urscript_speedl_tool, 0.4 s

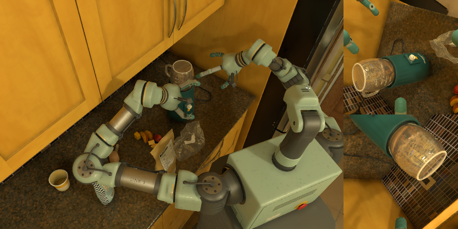R 179 851 909, -60 73 32, -65 -68 33, 142, tips 0 -83 146, 71 41 146, -71 41 146. L 63 821 731, 59 64 49, 25 43 -87, 126, tips 0 71 147, 62 -36 146, -61 -36 147. Base. Camera 2105, 1 78 62, 100 -1 0

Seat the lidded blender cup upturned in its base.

speedl(in_tool([0.003, -0.005, -0.004, -0.02, -0.01, 0.01]), a=5) # right
rq_move(0) # right
set_thumb([0.000, 0.000, 0.000]) # right
set_index([0.000, 0.000, 0.000]) # right
set_middle([0.000, 0.000, 0.000]) # right
speedl(in_tool([-0.002, -0.001, 0.000, 0.00, 0.00, 0.00]), a=5) # left
rq_move(28) # left
set_thumb([0.000, 0.000, 0.000]) # left
set_index([0.000, 0.000, 0.000]) # left
set_middle([0.000, 0.000, 0.000]) # left
set_base([0.000, 0.000, 0.000])
